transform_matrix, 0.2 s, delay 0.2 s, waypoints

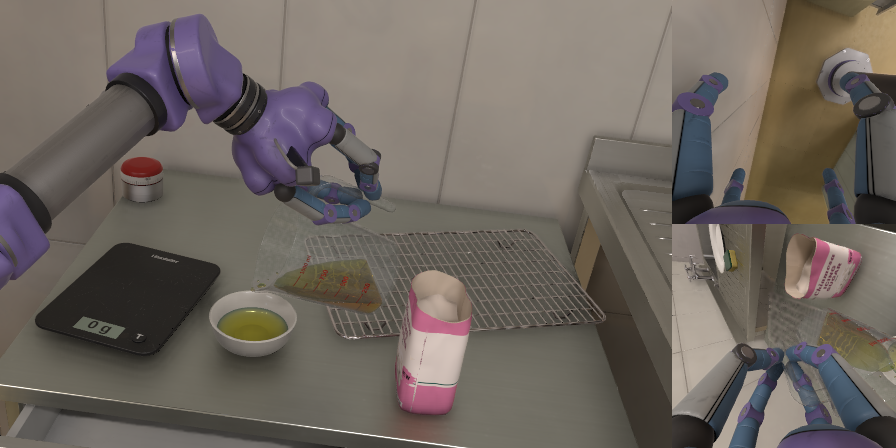R 686 -620 217, 67 -42 -61, 4 84 -54, 9, tips 0 -13 178, 16 1 179, 0 16 178, -13 0 178. L 444 406 267, 0 0 -100, 0 -100 0, 195, tips 0 110 179, 110 0 179, 0 -110 179, -110 0 179. Camera -7 -1020 616, 74 46 -49, 57 -82 10
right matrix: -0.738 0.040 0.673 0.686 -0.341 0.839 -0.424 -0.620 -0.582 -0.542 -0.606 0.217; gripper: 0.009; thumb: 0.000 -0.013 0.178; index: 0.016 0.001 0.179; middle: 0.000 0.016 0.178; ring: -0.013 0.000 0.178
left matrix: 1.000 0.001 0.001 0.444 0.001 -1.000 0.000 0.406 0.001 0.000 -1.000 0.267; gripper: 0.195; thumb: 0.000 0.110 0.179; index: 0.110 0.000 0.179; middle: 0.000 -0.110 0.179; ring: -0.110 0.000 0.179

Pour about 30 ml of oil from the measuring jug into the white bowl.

right matrix: -0.729 0.050 0.683 0.682 -0.348 0.832 -0.431 -0.619 -0.590 -0.552 -0.590 0.218; gripper: 0.000; thumb: 0.000 0.008 0.163; index: -0.022 -0.004 0.150; middle: -0.002 -0.019 0.153; ring: 0.014 0.009 0.159
